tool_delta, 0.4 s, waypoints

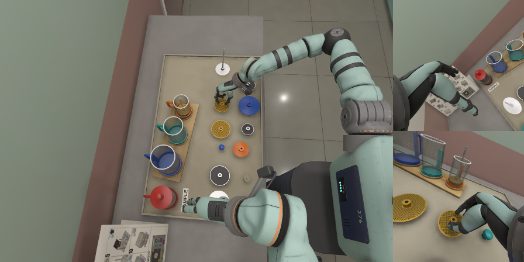R 51 926 443, -10 91 -41, -97 0 24, 13, tips 13 21 104, 13 58 105, 6 37 62. L -4 543 4, 0 100 0, 100 0 -7, 81, tips 13 10 103, 18 -89 104, 3 -90 105. Base. Camera 1854, -6 95 32, 100 7 0

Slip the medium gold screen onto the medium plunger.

R493501512500500501495t500505500i500495500m500500500 L500500500500500500500 B500500500
